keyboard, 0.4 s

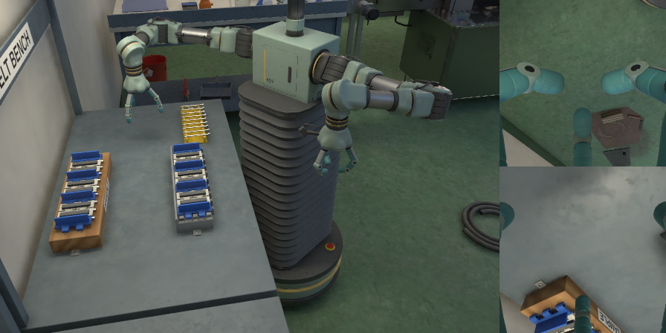R -423 794 1490, 0 100 0, 60 0 -80, 133, tips 0 -73 149, 65 38 148, -65 38 148. L 229 750 1031, 0 100 -1, -19 1 98, 36, tips 0 26 132, 23 -13 132, -22 -13 132. Base. Camera 942, -1 58 81, 100 1 0

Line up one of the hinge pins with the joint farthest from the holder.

R> x23 thumb 0 12 3 index -8 -4 3 middle 8 -4 3 L> x1
